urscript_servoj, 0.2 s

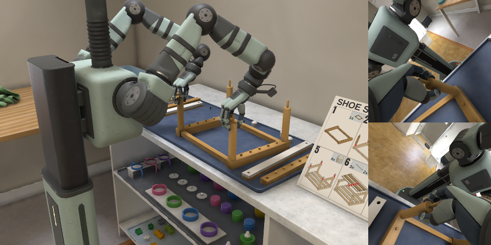R joints 140 -5 -30 99 -70 -74 -127, 372 -256 158, 0 -1 -100, -95 31 0, 22, tips 12 22 105, 20 56 106, 5 55 106, -8 34 55. L joints 138 -1 29 92 5 -83 -154, 398 64 157, 0 0 -100, 100 4 0, 23, tips 14 -23 104, 20 -59 106, 5 -58 105, -8 -34 49. Torso joints 677. Base. Camera -428 -1072 634, 55 75 -38, 80 -60 -2
servoj([2.4429, -0.0788, -0.5289, 1.7335, -1.2213, -1.2938, -2.2156]) # right
rq_move(187) # right
set_thumb([0.012, 0.022, 0.105]) # right
set_index([0.020, 0.056, 0.106]) # right
set_middle([0.005, 0.055, 0.106]) # right
set_ring([-0.008, 0.034, 0.055]) # right
servoj([2.4159, -0.0140, 0.5107, 1.5992, 0.0873, -1.4475, -2.6901]) # left
rq_move(183) # left
set_thumb([0.014, -0.023, 0.104]) # left
set_index([0.020, -0.059, 0.106]) # left
set_middle([0.005, -0.058, 0.105]) # left
set_ring([-0.008, -0.034, 0.049]) # left
set_torso([0.677])
set_base([0.000, 0.000, 0.0000])

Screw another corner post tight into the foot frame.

servoj([2.4830, 0.0286, -0.4750, 1.7588, -1.1382, -1.2686, -2.0813]) # right
rq_move(239) # right
set_thumb([0.014, 0.033, 0.102]) # right
set_index([0.019, 0.051, 0.104]) # right
set_middle([0.005, 0.051, 0.104]) # right
set_ring([-0.008, 0.034, 0.052]) # right
servoj([2.3899, 0.0957, 0.5749, 1.6327, 0.1488, -1.3762, -2.5390]) # left
rq_move(177) # left
set_thumb([0.014, -0.022, 0.104]) # left
set_index([0.020, -0.060, 0.106]) # left
set_ring([-0.008, -0.033, 0.049]) # left
set_base([0.000, 0.000, 0.0003])
